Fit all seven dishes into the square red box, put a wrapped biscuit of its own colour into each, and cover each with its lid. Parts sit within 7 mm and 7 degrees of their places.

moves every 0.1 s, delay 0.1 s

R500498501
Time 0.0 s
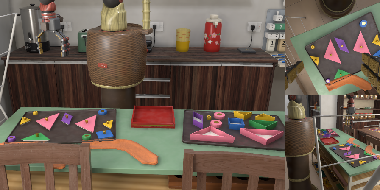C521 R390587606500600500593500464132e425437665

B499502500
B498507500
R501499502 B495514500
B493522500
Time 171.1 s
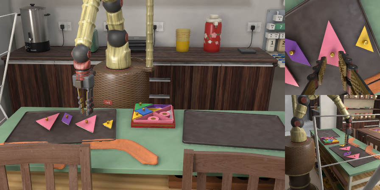C521 R431648580500600500593500463030e446502650

R499512501
R499519501
R499522501
R499519501
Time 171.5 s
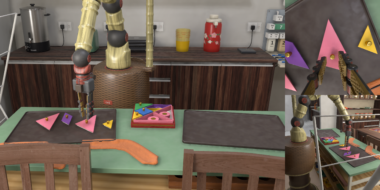C521 R430656580500600500593500463030e445506646

R500514502
R500508501500500500470
R500504502
hold
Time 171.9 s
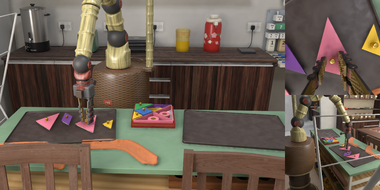C521 R431661580500600501593500463030e444509643

hold
hold
R500499501
Re497498492
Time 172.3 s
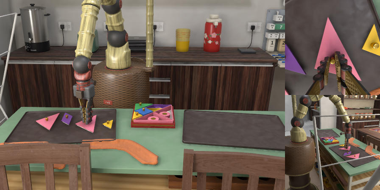C521 R431661580500600500593500463012e444509643

hold
R499499501
hold
hold
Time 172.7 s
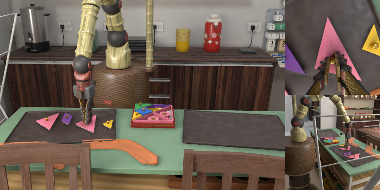C521 R431661580500600501593500463012e444508642

hold
R500486501
R502472501
R512458503499500500500
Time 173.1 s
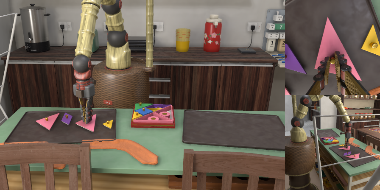C521 R431656580500600500593500463012e445505645

R526455507
R543461510500501500500
R555473512501502500500
R561485513501503500500
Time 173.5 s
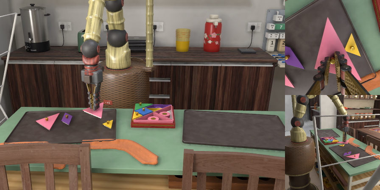C521 R447641584499600500592500461011e454496655

R563492513500503499500
R563496514500503499500
R564498515
R564498514500502498500
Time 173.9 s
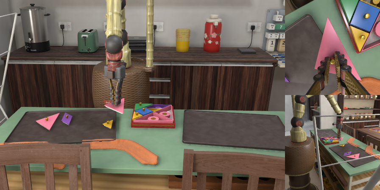C521 R473639589499600500591501458011e466493660

R564499514500503498500
R564499514500503499500
R564500515500502499500
R562501514500502499500
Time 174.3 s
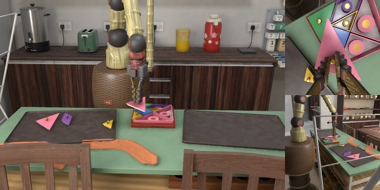C521 R500639595499600500589501454011e478493662

R559502513500502499500
R553505511500502499500
R545508510
R534513508
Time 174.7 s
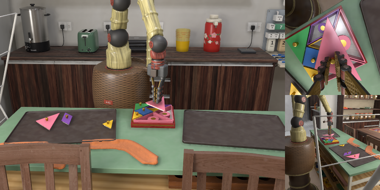C521 R522642599499600500588501452011e489496662

R523516506
R511517504
R503513501
R499506501
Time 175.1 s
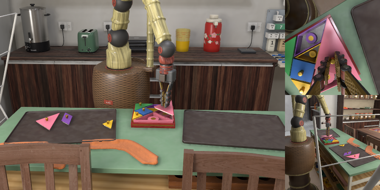C521 R529649601500600500588500452011e494500659

R499500501
hold
hold
R501501503
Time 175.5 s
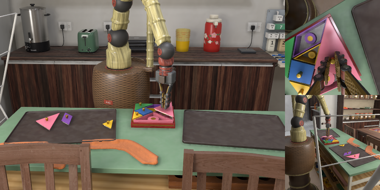C521 R529649601500600500588500452011e494500659

R502505504500500499500
R500506502
R498505500
R498505500
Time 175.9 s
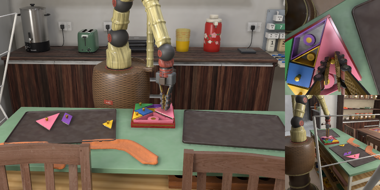C521 R529652601501600500588499452011e494502658

R499505501
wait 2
R500499502
hold
R499499501500500500510
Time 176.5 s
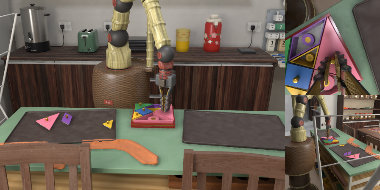C521 R529654601501600500588499452011e495502657

R499499501
hold
hold
hold
hold
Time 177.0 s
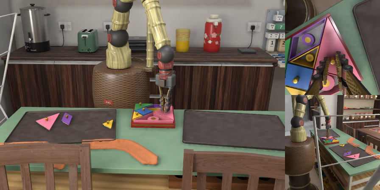C521 R529654601501600500588499452022e495503657

R500496501
R499487501
R496477500500500500508
R482474496
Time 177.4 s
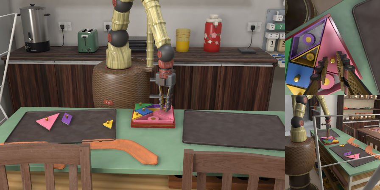C521 R528650601501600500588499452022e493500659

R467477492
R453484487
R445489483
R440494483
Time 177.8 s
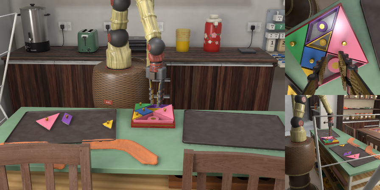C521 R511643595501600500588499452030e483496660

R440496483
R440498483
R440499483
R442500483
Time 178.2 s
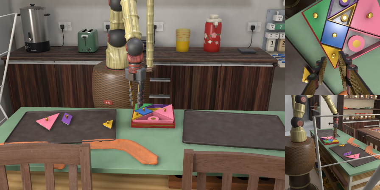C521 R486643587501600500588499452030e471496657

R445501484
R451502486
R458504488
R467506491
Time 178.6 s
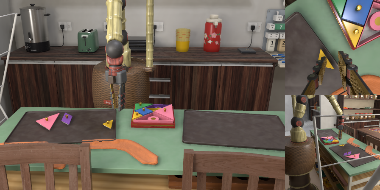C521 R465644581501600500588499452030e462498653

R474508494
R483509496
R490508498
R496504500
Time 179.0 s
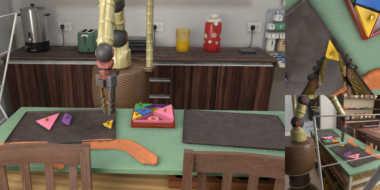C521 R457648579501600500588499452030e459501649

hold
hold
hold
hold
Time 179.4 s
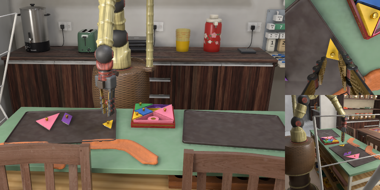C521 R457648579500600500588500452030e458501649

R500508501
R500517501
R500522501
R500520500
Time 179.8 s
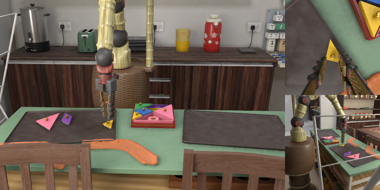C521 R457653578500600500588500452030e458503647

R500517502
R500511502499501500471
R500505502
R499502502
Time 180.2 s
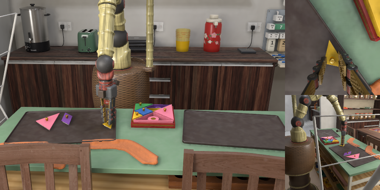C521 R458660578500600500587500451030e459508642

R499500501
hold
hold
hold
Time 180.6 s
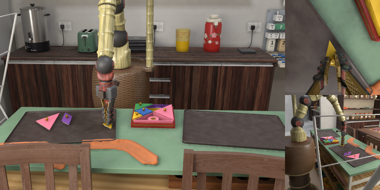C521 R457661578500600500587500451012e458508642

hold
hold
hold
hold
